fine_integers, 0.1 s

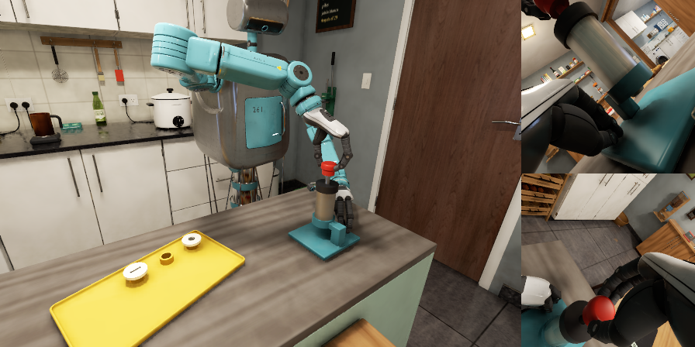R 536 -171 224, 0 0 -100, 98 17 0, 30, tips 15 24 124, 24 69 125, 6 69 125. L 570 -118 26, 44 -44 -78, -55 55 -62, 0, tips 13 -48 122, 22 -50 126, 4 -51 127. Base. Camera 868 -727 437, -67 64 -36, 69 73 1
53639,-17077,22355,20176,24049,8,3014,1486,2410,12404,2446,6899,12506,610,6948,12498,57031,-11814,2609,-10511,25408,-8899,0,1293,-4799,12197,2184,-5044,12569,362,-5113,12666,0,0,0

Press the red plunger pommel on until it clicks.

53761,-17069,21774,20180,24053,18,1527,1600,4296,11906,2326,6015,12303,597,6055,12207,57070,-11633,1959,-10581,25461,-8763,0,1594,-4711,12263,2051,-4307,12290,421,-4632,12442,-6,-13,-3
